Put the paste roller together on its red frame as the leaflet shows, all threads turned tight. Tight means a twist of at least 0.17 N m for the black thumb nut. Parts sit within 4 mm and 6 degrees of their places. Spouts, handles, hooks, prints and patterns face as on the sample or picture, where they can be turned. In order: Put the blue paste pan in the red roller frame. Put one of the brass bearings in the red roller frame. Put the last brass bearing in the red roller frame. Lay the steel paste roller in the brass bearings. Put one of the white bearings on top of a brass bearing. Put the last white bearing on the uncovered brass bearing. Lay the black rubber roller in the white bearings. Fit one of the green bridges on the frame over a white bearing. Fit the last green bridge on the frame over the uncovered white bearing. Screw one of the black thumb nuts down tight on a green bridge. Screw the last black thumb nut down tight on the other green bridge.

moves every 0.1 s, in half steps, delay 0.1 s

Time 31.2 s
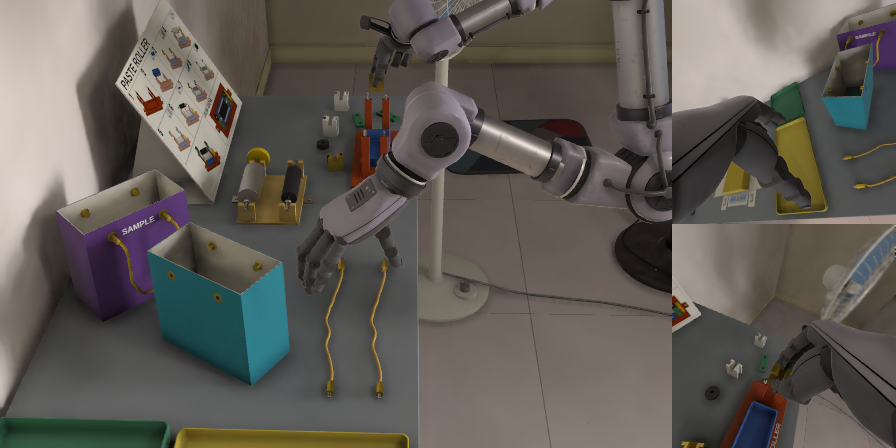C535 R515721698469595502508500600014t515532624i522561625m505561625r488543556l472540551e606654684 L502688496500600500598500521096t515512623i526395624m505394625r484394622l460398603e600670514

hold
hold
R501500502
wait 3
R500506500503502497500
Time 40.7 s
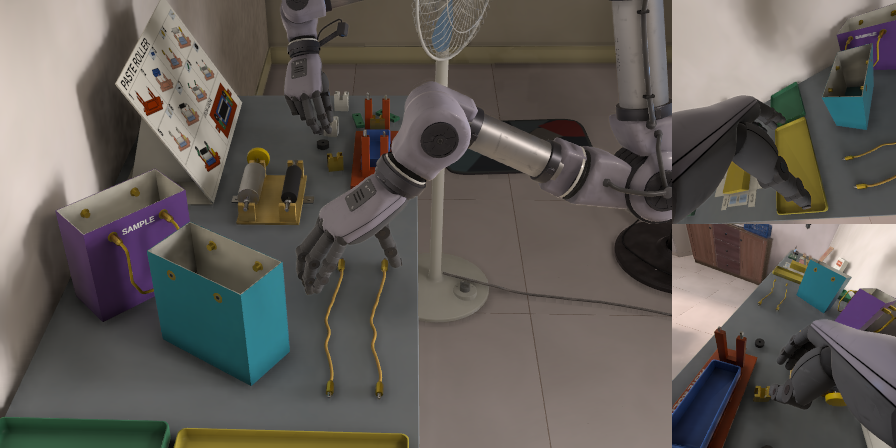C535 R489732672529595494480499402031t515524624i522569626m505570625r489540565l473538559e552658698 L502688496500600500598500521096t515512623i526395624m505394625r484394622l460398603e600670514

hold
R499508498500486500500
R499516498502470499500
R499520496500462500500
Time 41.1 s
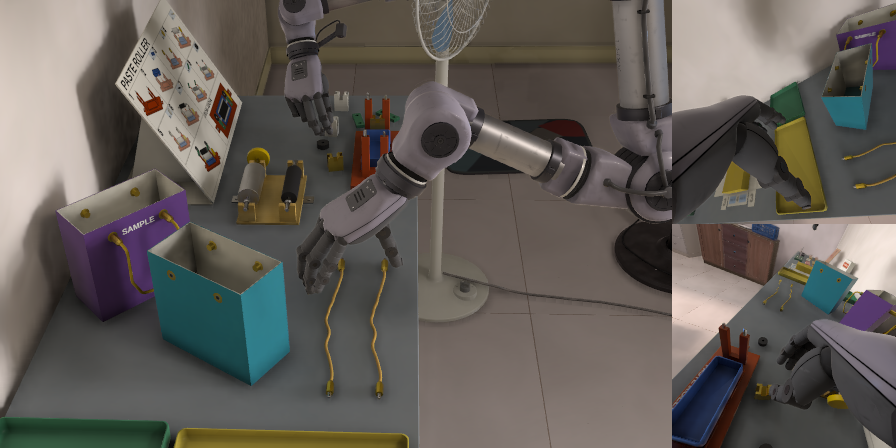C535 R489734672529595496488500401031t515524624i522569626m505570625r489540565l473538559e550659696 L502688496500600500598500521096t515512623i526395624m505394625r484394622l460398603e600670514

R500518497500462500500
R502514499502470499500
R499510498502480499500
R499506498500488500500
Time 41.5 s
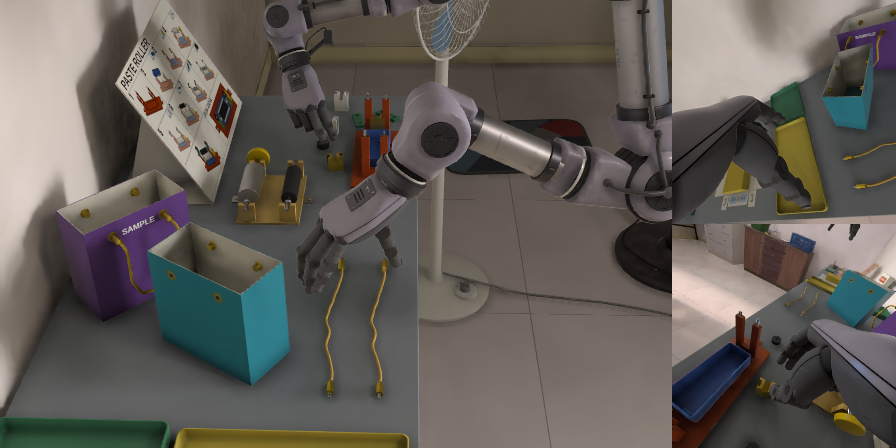C535 R489737672530595503512500401031t515524624i522569626m505570625r489540565l473538559e543663687 L502688496500600500598500521096t515512623i526395624m505394625r484394622l460398603e600670514

hold
hold
hold
hold
R508516501501500502500
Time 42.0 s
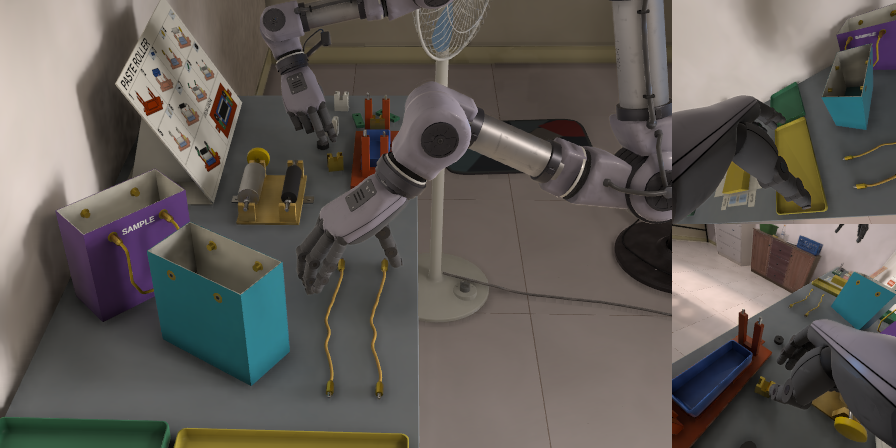C535 R489738672530595504516500401031t515524624i522569626m505570625r489540565l473538559e541664685 L502688496500600500598500521096t515512623i526395624m505394625r484394622l460398603e600670514

R515530503
R518538503
R511538504
R506540500500498500500
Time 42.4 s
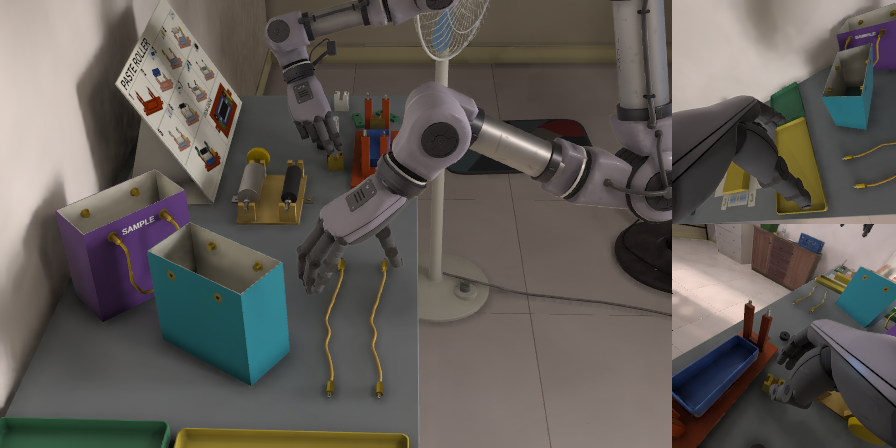C535 R492744673529596505516500401031t515524624i522569626m505570625r489540565l473538559e542665683 L502688496500600500598500521096t515512623i526395624m505394625r484394622l460398603e600670514

R502540499
R500534500
R501524502
R500514500
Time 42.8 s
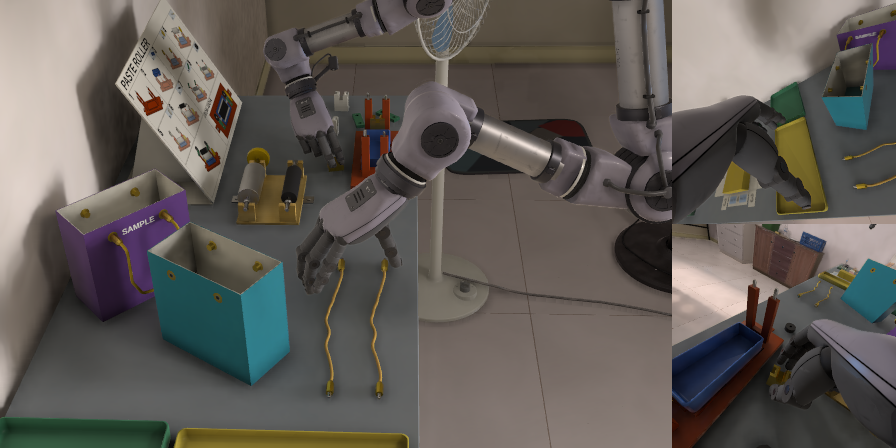C535 R492752673529595505517500401031t515524624i522569626m505570625r489540565l473538559e538666679 L502688496500600500598500521096t515512623i526395624m505394625r484394622l460398603e600670514

R500504500
hold
hold
Rt500502500i500498500m500499500
Rt500505500i499494500m500496501
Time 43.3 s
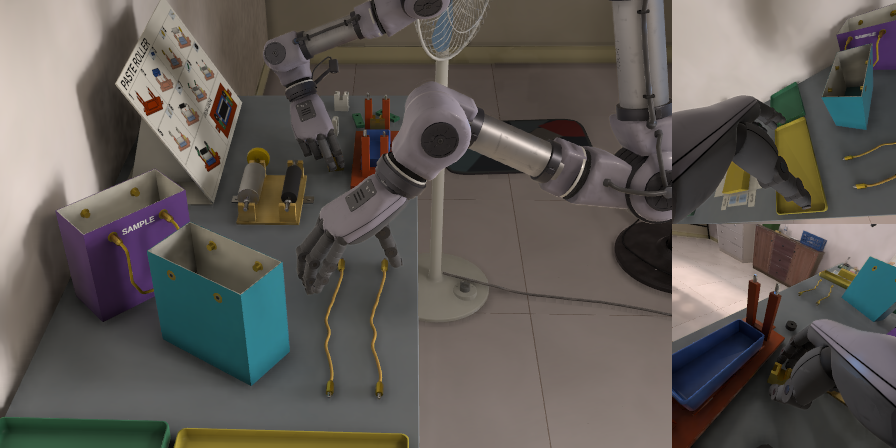C535 R492753673529596505517500401031t515524624i522569626m505570625r489540565l473538559e536666678 L502688496500600500598500521096t515512623i526395624m505394625r484394622l460398603e600670514

Rt500505500
Rt500505500i499494500m500495500
Rt500504500m500494500
Rt500501500i500499500m500498500
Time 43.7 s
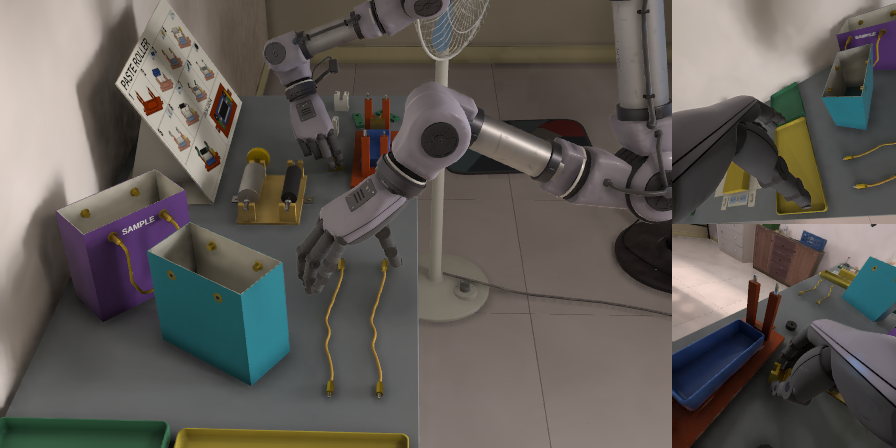C535 R492753673529596505517500401019t515530624i522563626m505565626r489540565l473538559e536666678 L502688496500600500598500521096t515512623i526395624m505394625r484394622l460398603e600670514

Rt500504499i500497499m500498499
Rt501509497i500494498m500496498r500501498l500500498
Rt501513496i499492497m500494497r500500497
Rr500500497l500500497
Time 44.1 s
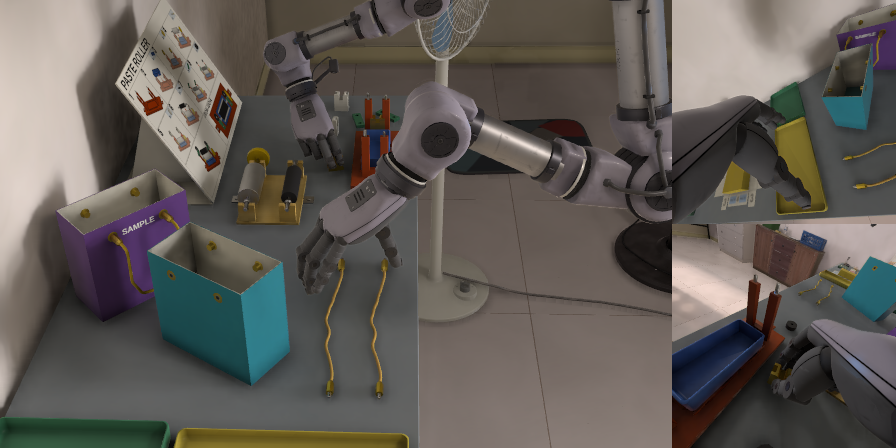C535 R492753673529596505517500401015t515532624i522561625m505562625r489540564l473538558e536666678 L502688496500600500598500521096t515512623i526395624m505394625r484394622l460398603e600670514

Rt501512497i499492498m500494498r500500497
Rr500500497l500500498
Rr500500497l500500498
R500496500t502513496r500501497l500500498
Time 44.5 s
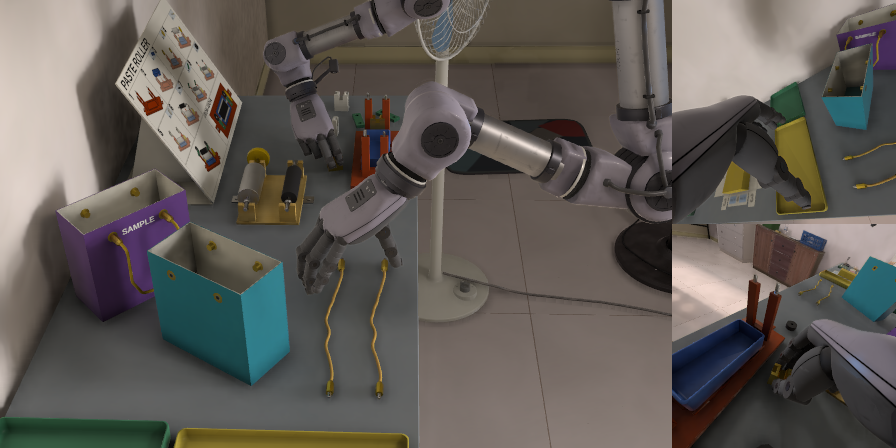C535 R492753673529596505517500401014t515532624i522560625m505561625r489540560l473538556e536666678 L502688496500600500598500521096t515512623i526395624m505394625r484394622l460398603e600670514

R500476500
R498452501t502511497i500494498m500496498r500501498l500501498
R500422503t502510497r500501498l500501498
R500402500
